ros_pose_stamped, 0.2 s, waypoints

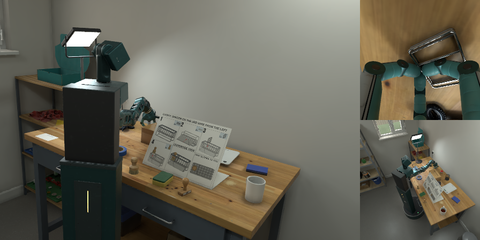R 768 -87 2, 22 5 -98, -68 72 -11, 3, tips 0 -8 137, 11 6 137, -8 4 138. Base. Camera -1289 -421 704, 96 5 -28, 8 -99 7
pose: {position: {x: 0.7676, y: -0.0868, z: 0.0024}, orientation: {x: -0.371, y: 0.922, z: -0.018, w: 0.109}}
gripper: {position: 0.0031}
thumb: {thumb_x: 0.0000, thumb_y: -0.0082, thumb_z: 0.1373}
index: {index_x: 0.0110, index_y: 0.0063, index_z: 0.1371}
middle: {middle_x: -0.0075, middle_y: 0.0044, middle_z: 0.1378}
base: {forward: 0.0000, left: 0.0000, turn_left: 0.000}

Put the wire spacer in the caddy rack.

pose: {position: {x: 0.7656, y: -0.0870, z: 0.0084}, orientation: {x: -0.371, y: 0.922, z: -0.018, w: 0.109}}
gripper: {position: 0.0000}
thumb: {thumb_x: 0.0000, thumb_y: -0.0038, thumb_z: 0.1340}
index: {index_x: 0.0026, index_y: 0.0016, index_z: 0.1331}
middle: {middle_x: -0.0012, middle_y: 0.0012, middle_z: 0.1328}
